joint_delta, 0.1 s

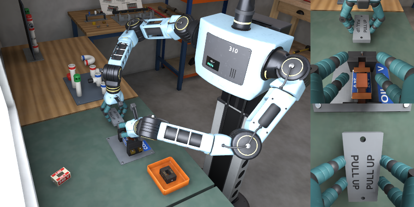R joints 39 74 -61 113 70 -76 50, 393 -334 44, 0 0 -100, 98 -20 0, 43, tips 19 -29 130, 19 31 131, -19 30 131, -19 -29 130. L joints 41 4 -57 75 -100 63 -148, 427 -173 101, -18 -79 -59, -98 21 1, 40, tips 19 28 131, 19 -28 131, -19 -28 131, -19 28 131. Torso joints 749. Base. Camera 917 518 815, -55 -61 -58, -76 64 5

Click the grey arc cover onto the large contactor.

R569497513548542418537485t500524492i500461484m500462484r500537485 L495553529577510538527501t500500500i500500500m500500500r500500500 B500500500
